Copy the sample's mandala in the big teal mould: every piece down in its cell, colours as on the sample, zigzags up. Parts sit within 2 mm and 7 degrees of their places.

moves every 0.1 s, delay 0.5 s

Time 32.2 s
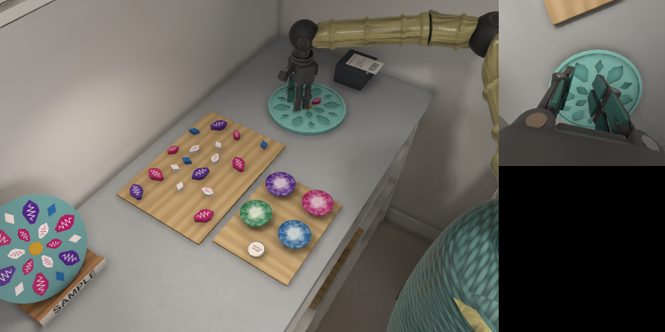C546 R543724538501600500465500594036e662652518

R465500456499513501500
R464500456499513500500e461494495
R464500457500513500500e460493493
R464500456500514500500e459493491
R465499456500514500500e458492489
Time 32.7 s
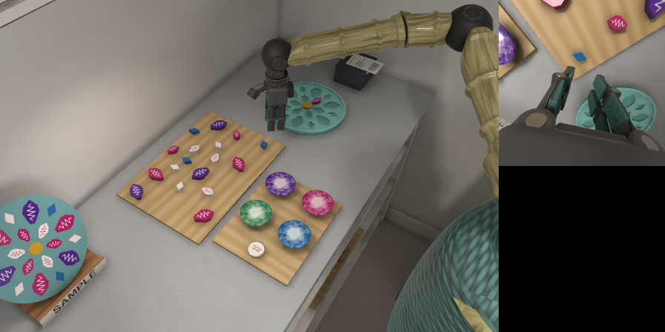C546 R524724514501600501489499599036e645648518

R464500456500513500500e458494488
R464502456500513501500
R465504457500513501500
R468507460500513500500
R471511465500513500500
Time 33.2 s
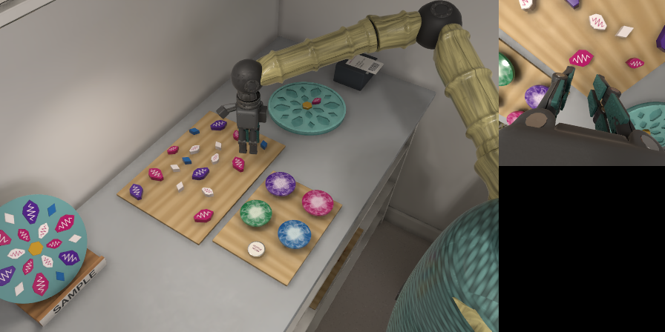C546 R504724487501600500517499598036e618642512

R479516474500511501500
R487518483500508501500
R494517491500505501500
R497512497500503500500
R499506500
